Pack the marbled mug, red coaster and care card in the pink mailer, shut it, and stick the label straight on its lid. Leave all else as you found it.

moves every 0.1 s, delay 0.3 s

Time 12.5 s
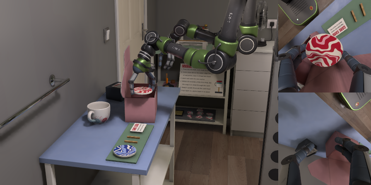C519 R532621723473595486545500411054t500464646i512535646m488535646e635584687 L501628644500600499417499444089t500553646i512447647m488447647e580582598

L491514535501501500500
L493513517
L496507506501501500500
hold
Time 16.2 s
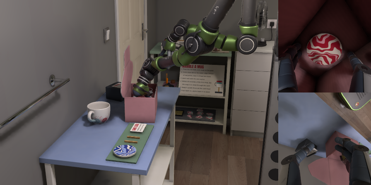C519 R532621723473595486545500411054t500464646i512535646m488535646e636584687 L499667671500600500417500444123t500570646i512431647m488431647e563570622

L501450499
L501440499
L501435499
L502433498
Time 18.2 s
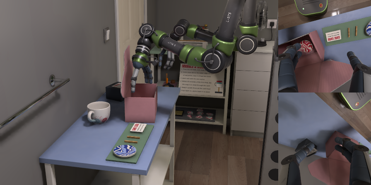C519 R532621723473595486545500411054t500464646i512535646m488535646e635584687 L500620632501600503447503415123t500570646i512431647m488431647e578582597

L495564492498485501500
L497560504498489501500
L499552507499493501500
L501537505
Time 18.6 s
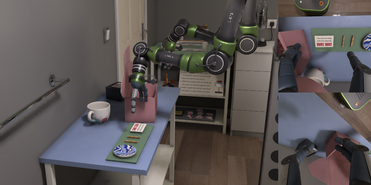C519 R532621723473595486545500411054t500464646i512535646m488535646e635584687 L496641618501600502468502405123t500570646i512431647m488431647e578583593

L502520503
hold
hold
hold
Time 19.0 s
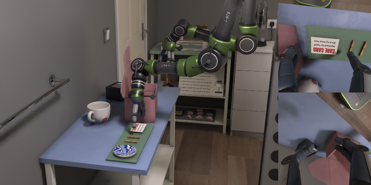C519 R532621723473595486545500411054t500464646i512535646m488535646e635584687 L496658620500600500476500403123t500570646i512431647m488431647e574581596

hold
L500508499t500496500i500504500m500503500
L500516498t500488500i500512500m500511500
L501520498m500511500
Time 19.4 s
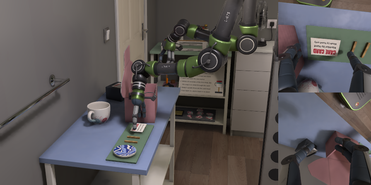C519 R532621723473595486545500411054t500464646i512535646m488535646e636584687 L496659621500600500476500403123t500570646i512431647m488431647e573581597

L501517499t500489500i500511500m500510500
L501510500t500490500i500510500m500510500
L501505500t500498500i500501500m500501500
Lt500499500i500501500m500501500
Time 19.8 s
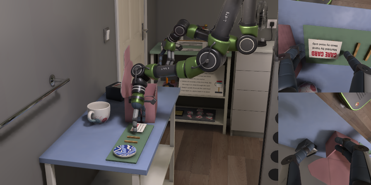C519 R532621723473595486545500411054t500464646i512535646m488535646e635584687 L496664620500600500476500403101t500559646i512442647m488442647e572581597

hold
Lt500498500i500502500m500502500
hold
Lt500498500
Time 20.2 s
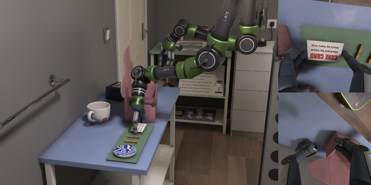C519 R532621723473595486545500411054t500464646i512535646m488535646e636584687 L496666620500600500476500403089t500553646i512447647m488447647e571580598

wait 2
Li500502500
hold
L501498499
L501493499
L501486499
L501473499
L501461499500501500500
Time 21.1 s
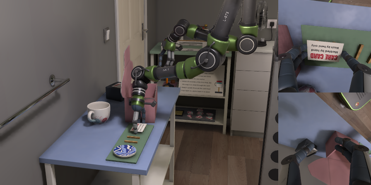C519 R532621723473595486545500411054t500464646i512535646m488535646e636584687 L496666620500600500476500403088t500553646i512448647m488447647e571580598

L501448499500504500500
L502440501500508500500
L504437509501513500500
L506439519501517499500
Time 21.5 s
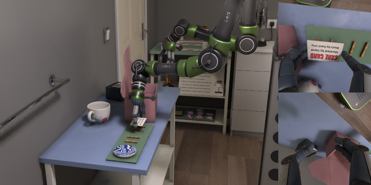C519 R532621723473595486545500411054t500464646i512535646m488535646e636584687 L496656620500600500475500403088t500553646i512448647m488447647e574581596

L508449534500520499500
L509460547499522500500
L509472557499522500500
L510481562499521500500
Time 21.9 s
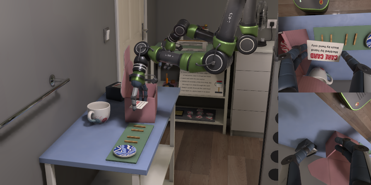C519 R532621723473595486545500411054t500464646i512535646m488535646e636584687 L497636624500600501461501408088t500553646i512448647m488447647e578582595

L509487565500521500500
L508492566500521501500
L505496566501521501500
L501501563501520500500
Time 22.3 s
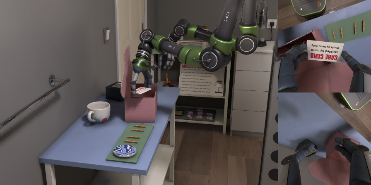C519 R532621723473595486545500411054t500464646i512535646m488535646e635584687 L500627640500600500441500419088t500553646i512448647m488447647e577581600

L496510549501516500500
L493517533501512499500
L494516516
hold
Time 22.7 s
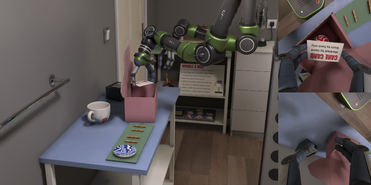C519 R532621723473595486545500411054t500464646i512535646m488535646e636584687 L502626665500600499422499438088t500553646i512448647m488447647e573578610

hold
hold
hold
hold
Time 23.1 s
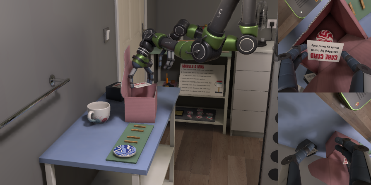C519 R532621723473595486545500411054t500464646i512535646m488535646e636584687 L500630671500600500417500444088t500553646i512448647m488447647e570576615

L500512499
L500526499
L500541498
L500548499
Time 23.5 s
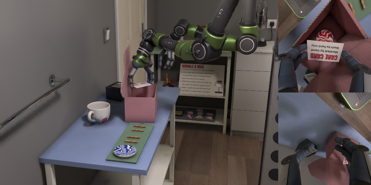C519 R532621723473595486545500411054t500464646i512535646m488535646e636584687 L500630671500600500417500444088t500553646i512448647m488447647e570576615

L501553499500500501500
L501553499
L502551499
L501544499
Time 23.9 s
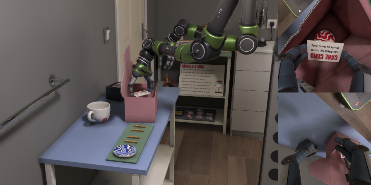C519 R532621723473595486545500411054t500464646i512535646m488535646e636584687 L499644671500600500417500444088t500553646i512448647m488447647e569575615

L501533499500501500500
L501522499
L501511499
L501504499
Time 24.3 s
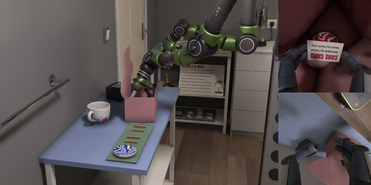C519 R532621723473595486545500411054t500464646i512535646m488535646e636584687 L500661671500600500417500444088t500553646i512448647m488447647e566573619

hold
hold
Li500501500
hold
